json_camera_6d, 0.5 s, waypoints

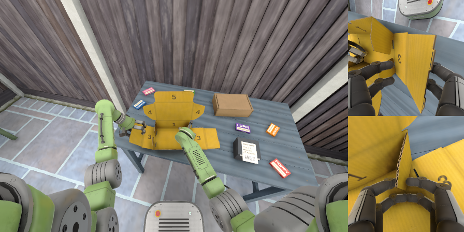R 81 118 871, 12 8 99, 92 37 -14, 0, tips 18 -8 130, 18 7 128, -18 6 128, -18 -5 128. L -207 101 805, 47 54 70, -88 29 36, 46, tips 18 31 131, 18 -31 131, -18 -31 131, -18 30 132. Base. Head 0 52. Camera 1552, 0 -62 -79
{"right": {"position": [0.081, 0.118, 0.871], "rotation": [0.373, -0.927, 0.030, 0.920, 0.366, -0.138], "gripper": 0.000, "thumb": [0.018, -0.008, 0.130], "index": [0.018, 0.007, 0.128], "middle": [-0.018, 0.006, 0.128], "ring": [-0.018, -0.005, 0.128]}, "left": {"position": [-0.207, 0.101, 0.805], "rotation": [0.008, 0.790, -0.612, -0.885, 0.291, 0.364], "gripper": 0.046, "thumb": [0.018, 0.031, 0.131], "index": [0.018, -0.031, 0.131], "middle": [-0.018, -0.031, 0.131], "ring": [-0.018, 0.030, 0.132]}, "base": [0.000, 0.000, 0.000], "head": [-0.001, 0.908]}

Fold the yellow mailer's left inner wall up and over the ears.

{"right": {"position": [0.082, 0.129, 0.881], "rotation": [0.369, -0.928, 0.045, 0.923, 0.360, -0.137], "gripper": 0.000, "thumb": [0.018, 0.006, 0.120], "index": [0.018, -0.013, 0.115], "middle": [-0.018, -0.012, 0.115], "ring": [-0.018, 0.013, 0.115]}, "left": {"position": [-0.159, 0.071, 0.769], "rotation": [0.012, 0.788, -0.616, -0.838, 0.344, 0.424], "gripper": 0.048, "thumb": [0.018, 0.032, 0.131], "index": [0.018, -0.032, 0.131], "middle": [-0.018, -0.033, 0.131], "ring": [-0.018, 0.032, 0.131]}, "base": [0.000, 0.000, 0.000], "head": [0.000, 0.908]}
